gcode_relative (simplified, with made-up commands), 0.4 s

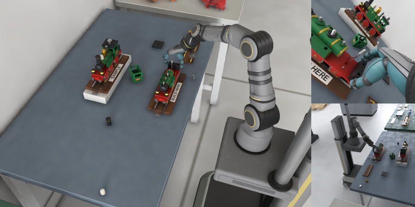R 470 -253 99, 0 0 -100, 100 1 0, 60, tips 13 3 104, 20 75 105, 5 76 105. Base. Camera 183 844 1061, 22 -64 -74, -95 -32 -1

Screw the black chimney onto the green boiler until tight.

G91 G1 X0.9 Y1.5 Z45.8 A0.0 B0.0 C0.0 S60.7
